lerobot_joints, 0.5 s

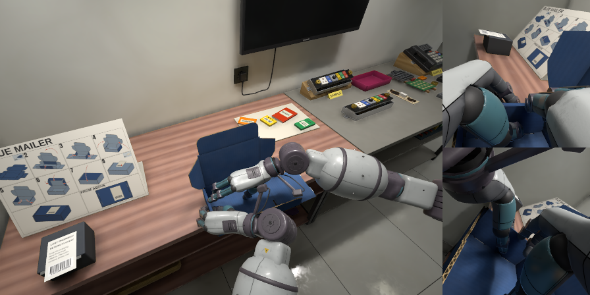R joints 57 32 -50 105 70 -44 -41, 656 67 55, 27 35 -90, 14 91 39, 104, tips 21 -7 154, 30 133 152, 6 101 154. L joints 31 15 -38 115 -46 -97 129, 646 147 39, 75 2 -66, -5 -99 -10, 7, tips 17 -44 153, 30 -72 154, 6 -70 154. Torso joints 465. Base. Camera 276 251 697, 67 -28 -69, -42 -91 -4
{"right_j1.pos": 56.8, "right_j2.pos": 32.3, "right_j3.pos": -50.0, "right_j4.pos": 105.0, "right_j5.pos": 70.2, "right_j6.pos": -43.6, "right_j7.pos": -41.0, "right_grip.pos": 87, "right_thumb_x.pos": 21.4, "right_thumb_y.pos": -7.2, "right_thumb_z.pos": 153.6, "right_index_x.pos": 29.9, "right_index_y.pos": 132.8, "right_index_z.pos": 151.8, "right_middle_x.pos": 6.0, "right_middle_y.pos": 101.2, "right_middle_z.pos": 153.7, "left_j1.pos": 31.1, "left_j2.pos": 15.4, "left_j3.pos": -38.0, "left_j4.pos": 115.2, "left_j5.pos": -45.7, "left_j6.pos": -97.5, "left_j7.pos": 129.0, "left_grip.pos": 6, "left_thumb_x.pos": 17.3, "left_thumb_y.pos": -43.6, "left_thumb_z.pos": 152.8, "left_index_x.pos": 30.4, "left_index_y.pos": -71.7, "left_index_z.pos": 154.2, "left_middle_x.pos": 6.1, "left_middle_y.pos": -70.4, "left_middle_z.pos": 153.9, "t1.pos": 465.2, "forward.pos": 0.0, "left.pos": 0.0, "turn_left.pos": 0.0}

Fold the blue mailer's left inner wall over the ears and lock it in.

{"right_j1.pos": 58.5, "right_j2.pos": 31.0, "right_j3.pos": -52.6, "right_j4.pos": 103.4, "right_j5.pos": 64.8, "right_j6.pos": -47.6, "right_j7.pos": -37.7, "right_grip.pos": 84, "right_thumb_x.pos": 21.1, "right_thumb_y.pos": -5.3, "right_thumb_z.pos": 153.8, "right_index_x.pos": 31.8, "right_index_y.pos": 118.6, "right_index_z.pos": 155.6, "right_middle_x.pos": 5.9, "right_middle_y.pos": 119.4, "right_middle_z.pos": 154.0, "left_j1.pos": 31.3, "left_j2.pos": 15.4, "left_j3.pos": -37.9, "left_j4.pos": 115.4, "left_j5.pos": -45.7, "left_j6.pos": -97.5, "left_j7.pos": 128.8, "left_grip.pos": 15, "left_thumb_x.pos": 18.2, "left_thumb_y.pos": -36.0, "left_thumb_z.pos": 152.8, "left_index_x.pos": 30.4, "left_index_y.pos": -78.5, "left_index_z.pos": 154.1, "left_middle_x.pos": 6.0, "left_middle_y.pos": -79.0, "left_middle_z.pos": 154.4, "t1.pos": 464.1, "forward.pos": -0.1, "left.pos": -0.1, "turn_left.pos": 0.0}
